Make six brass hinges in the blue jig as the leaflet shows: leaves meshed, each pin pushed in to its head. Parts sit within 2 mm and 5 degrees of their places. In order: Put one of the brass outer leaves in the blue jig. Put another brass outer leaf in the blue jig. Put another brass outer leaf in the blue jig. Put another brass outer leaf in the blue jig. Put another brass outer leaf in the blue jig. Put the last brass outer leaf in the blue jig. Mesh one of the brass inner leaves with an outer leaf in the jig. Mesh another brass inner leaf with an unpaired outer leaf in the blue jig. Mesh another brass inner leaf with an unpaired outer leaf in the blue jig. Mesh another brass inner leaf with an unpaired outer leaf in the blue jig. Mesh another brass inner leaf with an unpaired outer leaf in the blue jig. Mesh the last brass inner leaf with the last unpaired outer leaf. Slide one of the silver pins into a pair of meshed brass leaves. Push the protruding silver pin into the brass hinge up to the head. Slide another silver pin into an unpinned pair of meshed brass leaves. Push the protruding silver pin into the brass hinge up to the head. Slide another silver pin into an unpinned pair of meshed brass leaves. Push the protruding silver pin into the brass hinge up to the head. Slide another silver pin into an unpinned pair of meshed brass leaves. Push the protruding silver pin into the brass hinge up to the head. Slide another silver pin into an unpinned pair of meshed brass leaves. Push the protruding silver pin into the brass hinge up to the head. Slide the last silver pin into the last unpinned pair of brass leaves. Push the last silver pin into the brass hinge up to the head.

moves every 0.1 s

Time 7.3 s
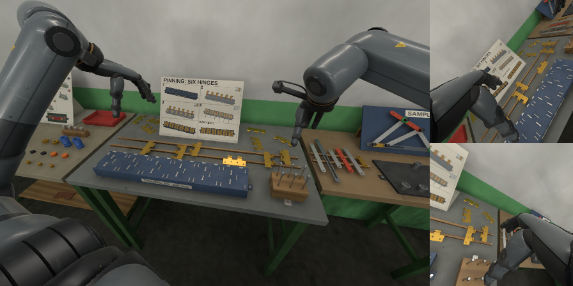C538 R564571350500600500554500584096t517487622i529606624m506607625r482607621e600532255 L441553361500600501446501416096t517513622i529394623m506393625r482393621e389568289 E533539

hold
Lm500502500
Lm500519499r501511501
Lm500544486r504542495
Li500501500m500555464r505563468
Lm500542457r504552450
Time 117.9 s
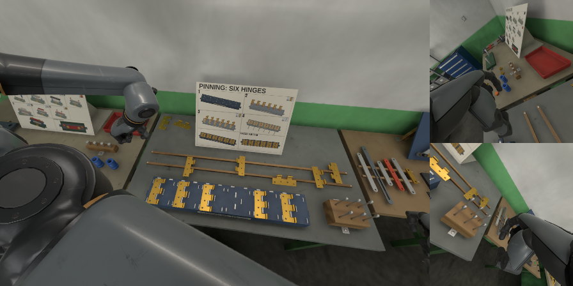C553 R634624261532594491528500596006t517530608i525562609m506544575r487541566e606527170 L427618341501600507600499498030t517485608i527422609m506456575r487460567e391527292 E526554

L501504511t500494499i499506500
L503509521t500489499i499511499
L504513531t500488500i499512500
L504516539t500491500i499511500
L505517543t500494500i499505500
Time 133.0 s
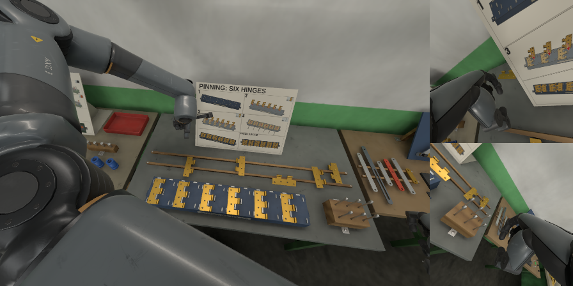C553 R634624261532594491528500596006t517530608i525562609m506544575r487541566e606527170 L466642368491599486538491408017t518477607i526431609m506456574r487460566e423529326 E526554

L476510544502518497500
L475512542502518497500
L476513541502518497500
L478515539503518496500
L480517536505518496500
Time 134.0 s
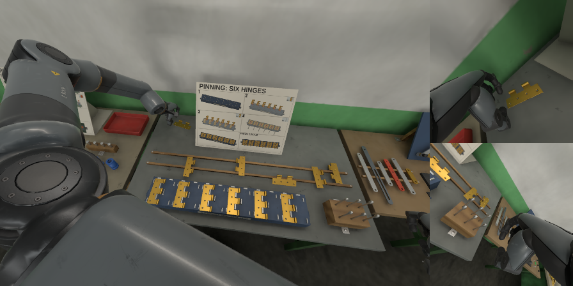C553 R634624261532594491528500596006t517530608i525562609m506544575r487541566e606527170 L446657402494600502479500402017t518477607i526431609m506456574r487460566e416545324 E526554

hold
hold
hold
hold
hold
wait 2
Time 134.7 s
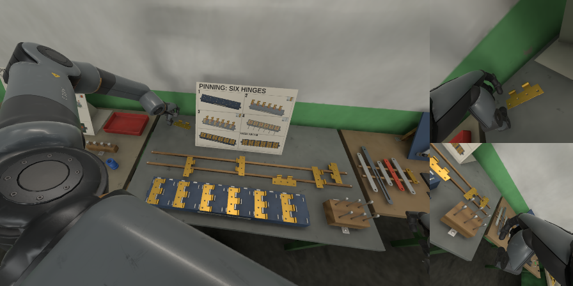C553 R634624261532594491528500596006t517530608i525562609m506544575r487541566e606527170 L445657403496600503479502402017t518477607i526431609m506456574r487460566e415546324 E526554

L507505499500501500500
L514510499
L519516499500501500500
L521519499500502500500
L515518499
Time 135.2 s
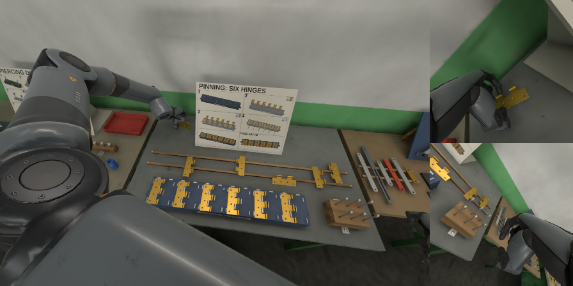C553 R634624261532594491528500596006t517530608i525562609m506544575r487541566e606527170 L454665402496600503476501403017t518477607i526431609m506456574r487460566e420550327 E526554

L507514499
L501509500
L499504500
L499501500
hold
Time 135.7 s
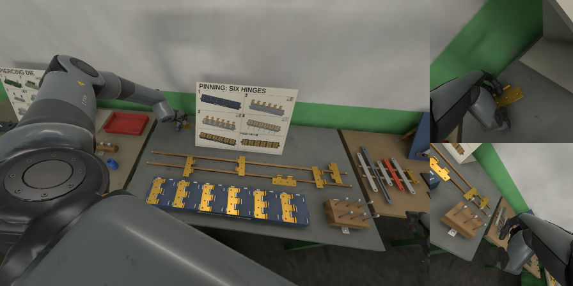C553 R634624261532594491528500596006t517530608i525562609m506544575r487541566e606527170 L454668402496600503476502403017t518477607i526431609m506456574r487460566e423553328 E526554

hold
L500500500
L500501500
hold
L500502500
Li500500501
hold
Lt500499501
L500502500500500500500i500499501
hold
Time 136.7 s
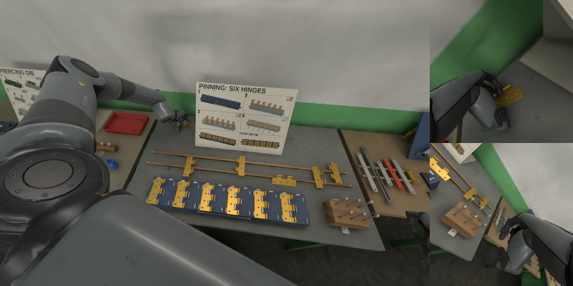C553 R634624261532594491528500596006t517530608i525562609m506544575r487541566e606527170 L454668402496600503476502403016t518477607i526432609m506456574r487460566e423554328 E526554

hold
L500502500t500495500i500505500
hold
L500501500
Li500505500
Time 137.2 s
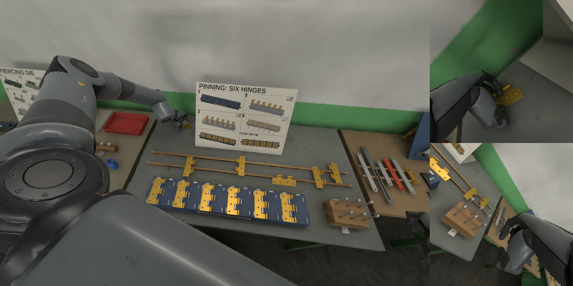C553 R634624261532594491528500596006t517530608i525562609m506544575r487541566e606527170 L454668402496600503476502403010t518472607i526435609m506456574r487460566e422554328 E526554

Lt500503500i500501500
Lt500500499i500503499m500500499r500500499
L499502500t501497499i500504498m500500497r500500497
Lt501496499i500504498
Lt500494499i499506498m500500497r500500497
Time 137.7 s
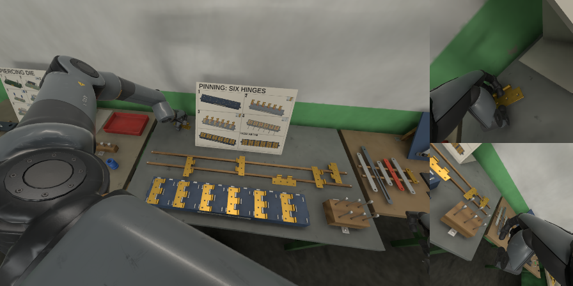C553 R634624261532594491528500596006t517530608i525562609m506544575r487541566e606527170 L454668402496600503476502403010t518473607i525436609m506456572r487460564e422554328 E526554

Lm500500497r500500497
L500501501m500500497r500500497
Lm500500497r500500497
hold
Lm500500497r500499497
hold
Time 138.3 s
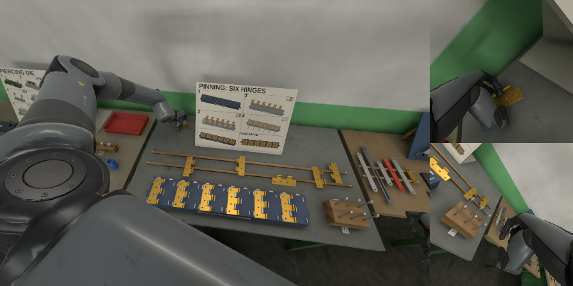C553 R634624261532594491528500596006t517530608i525562609m506544575r487541566e606527170 L455668402496600503476502403010t517473608i525437609m506456567r487460559e422553328 E526554

L500499500
L499497500m500500497r500499499
L499491499500499500500
L500483495500497500500
L501475487500493500500
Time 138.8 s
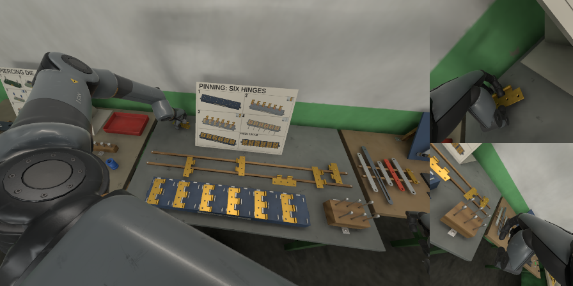C553 R634624261532594490528500596006t517530608i525562609m506544575r487541566e606527170 L454665401496600503477502403010t517473608i525437609m506456563r487458557e420551326 E526554

L501468479500489500500
L501466472500486500500
L501468467500483500500
L501473465500481500500
L501478464499481501500
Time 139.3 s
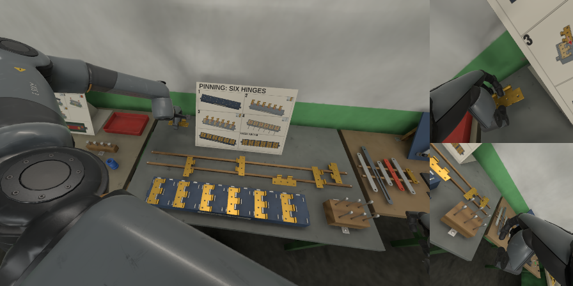C553 R634624261532594491528500596006t517530608i525562609m506544575r487541566e606527170 L455648386496600503505503400010t517473608i525437609m506456563r487458557e408540319 E526554

L501485464499481501500
L501490464499481500500
L501495463499480500500
L501498463499480501500
L501500463499480501500
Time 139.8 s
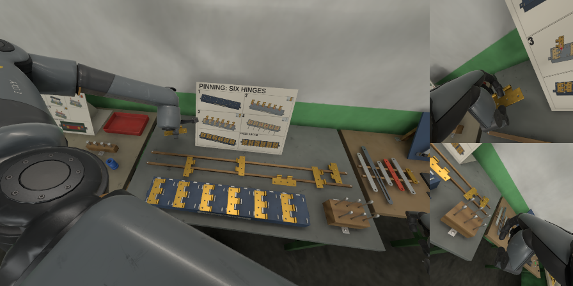C553 R634624261532594491528500596006t517530608i525562609m506544575r487541566e606527170 L455643369496600501536503407010t517473608i525437609m506456563r487458557e405538316 E526554

L501501463499481500500
L501501463498481500500
L500501463498481501500t502494497m500499500r500499499e508504507
L500501463499481501500
L501501464499481501500
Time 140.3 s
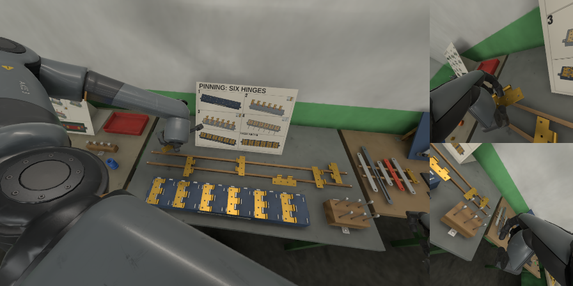C553 R634624261532594491528500596006t517530608i525562609m506544575r487541566e606527170 L455642350496600499566502425010t517473608i525437609m506455563r486457557e407539318 E526554

L501501463499480500500
L501501463499480500500
L501501464499481501500
L501502464499481501500
L501504464500481500500
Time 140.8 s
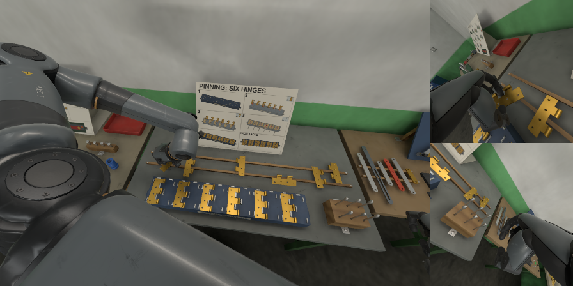C553 R634624261532594491528500596006t517530608i525562609m506544575r487541566e606527170 L455643329496600497590502457010t517473608i525437610m506455563r486457556e410544321 E526554

L500506464500481500500
L500509464499481500500
L500511464499481500500
L500513466499482500500
L501513470500484500500
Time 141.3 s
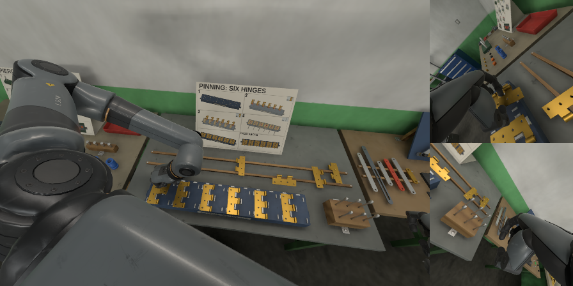C553 R634624261532594491528500596006t517530608i525562609m506544575r487541566e606527170 L455647311498600496599502487010t517473608i525437610m506455563r486457556e412553322 E526554

L501511477500487500500
L500508485499492500500
L500504492499496500500
L500502496
Le503498502
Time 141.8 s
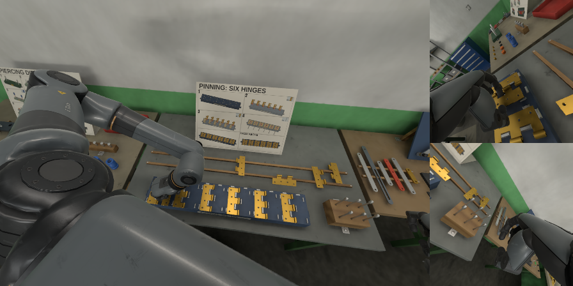C553 R634624261532594491528500596006t517530608i525562609m506544575r487541566e606527170 L455652302499600495600502504010t517473608i525437610m506455563r486457556e414558322 E526554

L500500500500500500500
hold
hold
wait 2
L498501501
L496502502
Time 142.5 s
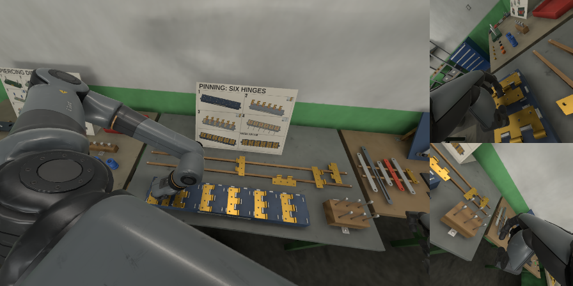C553 R634624261532594491528500596006t517530608i525562609m506544575r487541566e606527170 L455652302499600495600501504010t517473608i525437610m506455563r486457556e414557323 E526554

L494503503500501499500
L494504504
L496505503
L498505501
L500504500
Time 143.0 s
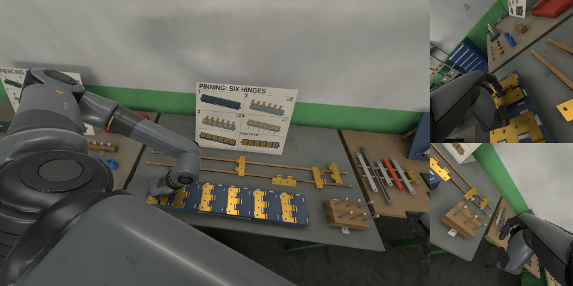C553 R634624261532594491528500596006t517530608i525562609m506544575r487541566e606527170 L453655304500600495600501503010t517473608i525437610m506455563r486457556e413557322 E526554

L500502500
hold
L499502500
hold
hold
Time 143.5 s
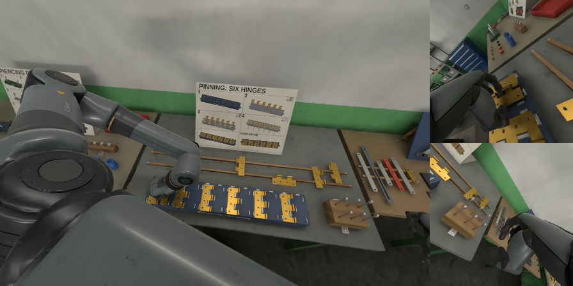C553 R634624261532594491528500596006t517530608i525562609m506544575r487541566e606527170 L453655304499600495600501503010t517473608i525437609m506455563r486457556e413557322 E526554

L500500500
hold
hold
hold
L500500500
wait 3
Lt501496499i500505498
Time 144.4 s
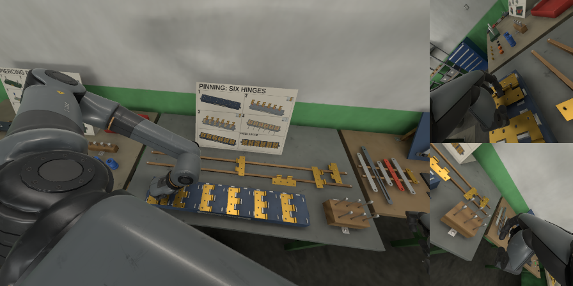C553 R634624261532594491528500596006t517530608i525562609m506544575r487541566e606527170 L453655304499600495600501503010t518473608i525437609m506455563r486457556e413557322 E526554

Lt500499500i500501500
Lt500501500i500499500
Lt500502500i500498500
Lt500503500i500497500
Lt500503500i500496500
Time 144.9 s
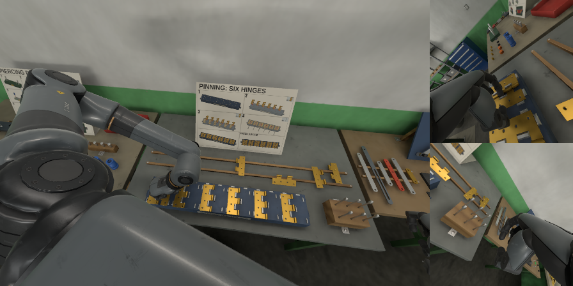C553 R634624261532594491528500596006t517530608i525562609m506544575r487541566e606527170 L453655304499600495600501503013t517475608i526436609m506455563r486457556e413557322 E526554

Lt500501500
Li500496501
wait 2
L499499500t500501500i500496501
L499496501
L502489505
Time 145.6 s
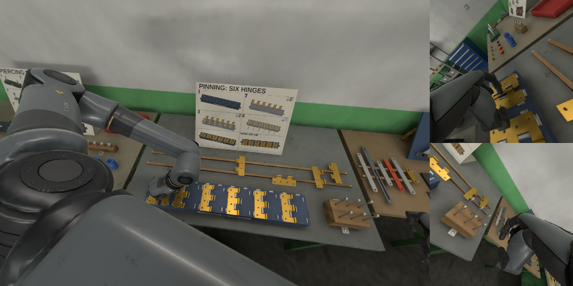C553 R634624261532594491528500596006t517530608i525562609m506544575r487541566e606527170 L453654304499600495600501503017t517476608i526430610m506455563r486457556e412556322 E526554

L506482510501500500500i500500499m500501504r500501504
L513480520502500500500m500502507r500503506
L518482530504500500500i500501500m500501508r500502507
L522493538505499499500i500501500m500500506r500501505
L523506540505499499500m500500505r500500504
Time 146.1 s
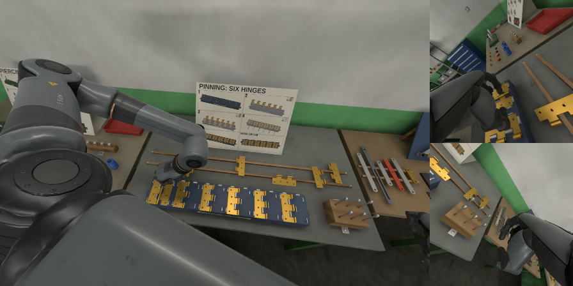C553 R634624261532594491528500596006t517530608i525562609m506544575r487541566e606527170 L459646314500600499600500503017t517477608i526430609m506457571r487460563e415552324 E526554

L521517535505499500500m500500503r500500503
L517523528504500500500
L511520518503500500500
L506514510
L502507504
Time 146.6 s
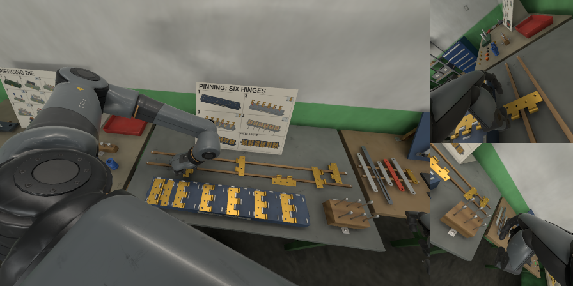C553 R634624261532594490528500596006t517530608i525562609m506544575r487541566e606527170 L468655329500600506600500505016t517477608i526431609m506456574r487460566e424559328 E526554

L500502501501500499500m500500501
hold
hold
hold
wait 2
L500505505500501500500
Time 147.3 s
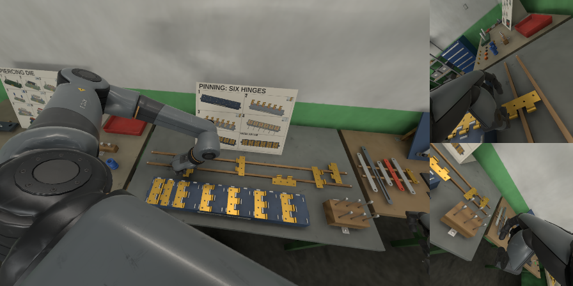C553 R634624261532594491528500596006t517530608i525562609m506544575r487541566e606527170 L468656330500600507600499505016t517477608i526431609m506456575r487460566e424560328 E526554

L500511510
L500517513501501501500
L500519514501501501500
L500517509501501500500
L500512503
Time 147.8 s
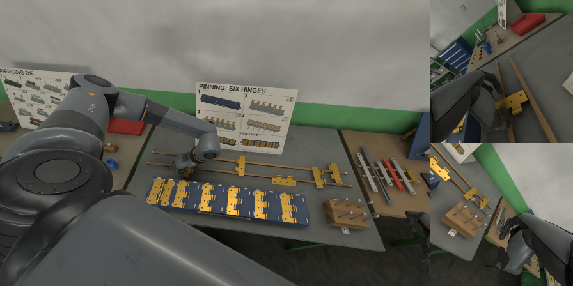C553 R634624261532594490528500596006t517530608i525562609m506544575r487541566e606527170 L469664336500600507600500503016t517477608i526431609m506456575r487460566e427564328 E526554

L499507500
L500503500
L500501500
L500501500
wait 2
Lt500495500i500505500
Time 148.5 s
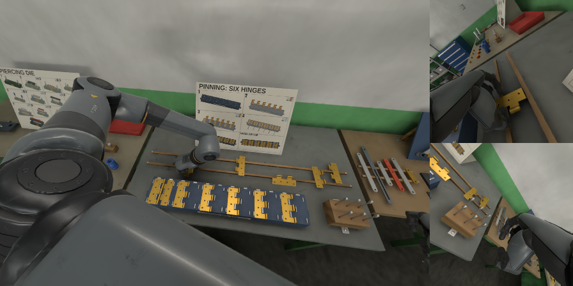C553 R634624261532594491528500596006t517530608i525562609m506544575r487541566e606527170 L468666336500600508600500503016t517476608i526431609m506456575r487460566e428565328 E526554

hold
Li500505500
Li500505500
Li500505500
L500501500t500501499i500502499m500500499
Lt500498499i500503498m500500497r500500498
Lt501496498i500505497r500500497
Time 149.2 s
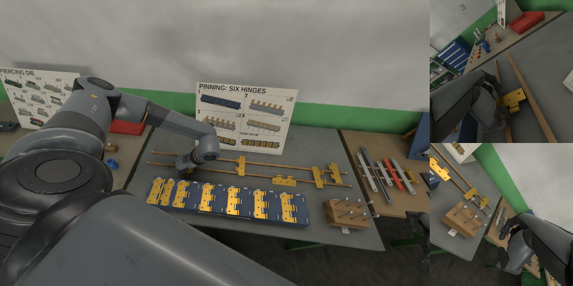C553 R634624261532594491528500596006t517530608i525562609m506544575r487541566e606527170 L469666336500600508600500503010t517473607i525437609m506456574r487460566e428565328 E526554

Lm500500497
Lt501494498i500507497m500500497r500500497
Lm500500497r500500497
Lm500500497
Lm500500497r500500497
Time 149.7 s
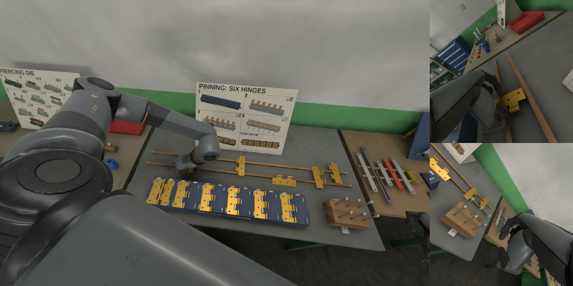C553 R634624261532594491528500596006t517530608i525562609m506544575r487541566e606527170 L469666336500600508600500503010t517473607i525437609m506456569r487459561e428565328 E526554

L500499500
L500496500m500500497r500499497
L500492500500499500500
L500487499500497500500
L501484497500494500500m500499498r500499499
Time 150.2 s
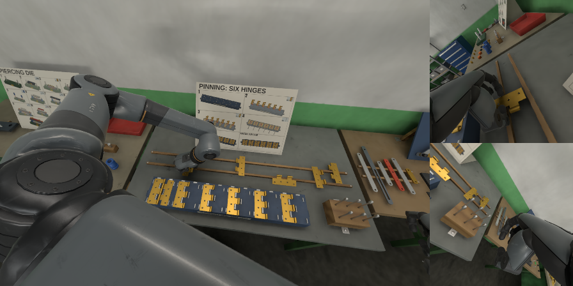C553 R634624261532594491528500596006t517530608i525562609m506544575r487541566e606527170 L469663336500600508600500505010t517473608i525437609m506456565r487459558e427563328 E526554

L502482496500489500500
L502484495500485500500
L502486494500482500500
L502488493499481500500
L502488493499481500500
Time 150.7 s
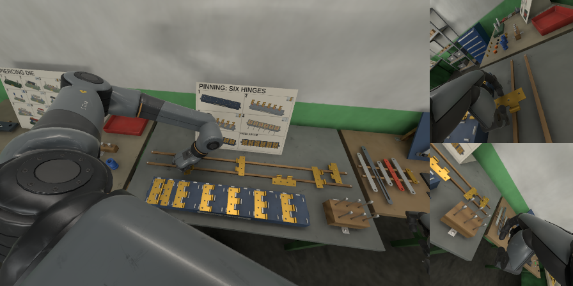C553 R634624261532594491528500596006t517530608i525562609m506544575r487541566e606527170 L469655333498600508596499529010t517473608i525437609m506455564r487458557e424561328 E526554

L503489493500481500500
L503489493500481500500
L502490493500481500500
L502491494500481500500
L502492493500481500500
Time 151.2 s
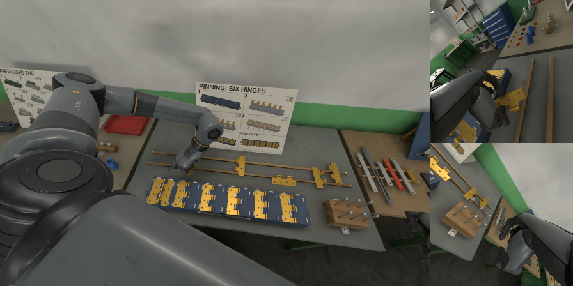C553 R634624261532594491528500596006t517530608i525562609m506544575r487541566e606527170 L471649329495600506578499563010t517473608i525437609m506455564r487458557e421561326 E526554

L502492493500481500500
L502493493499481500500
L503493493499481500500
L503494494500481500500
L502495494500481500500
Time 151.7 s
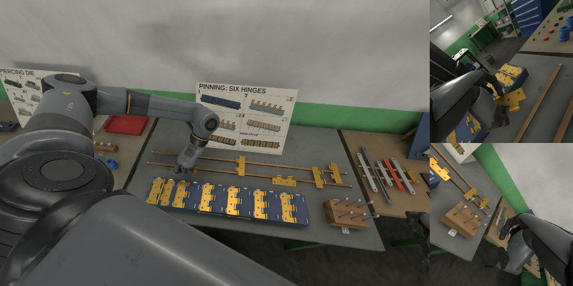C553 R634624261532594491528500596006t517530608i525562609m506544575r487541566e606527170 L472645325493600504554500584010t517473608i525437609m506455564r487458557e417560324 E526554

L502495493500481500500
L502496493500481499500
L502497493500481499500
L502497493500481500500
L502498493500481500500
